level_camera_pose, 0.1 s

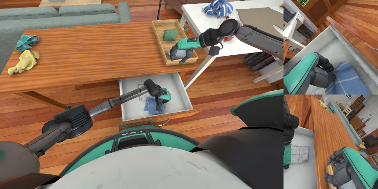R 202 386 388, -6 100 4, -90 -7 43, 30, tips 15 24 124, 22 70 126, 4 70 125, -12 69 122, -28 72 110. L 145 595 221, -7 100 -1, -98 -7 -17, 5, tips 16 -38 124, 21 -58 126, 4 -58 125, -13 -60 122, -29 -60 110. Base. Head -10 58. Camera 1271, 2 91 42, 100 -2 0
R550597347494600504410493543030t500500500i500500500m500500500r500500500l500500500 L536649305493600499402493483005t500500500i500500500m500500500r500500500l500500500 B500500500 E500500

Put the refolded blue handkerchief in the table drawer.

R550597347494600504410493543031r499500500l500499500 L537647306494600499402494483027t500512501i500491500m500490501r501493500l501492500
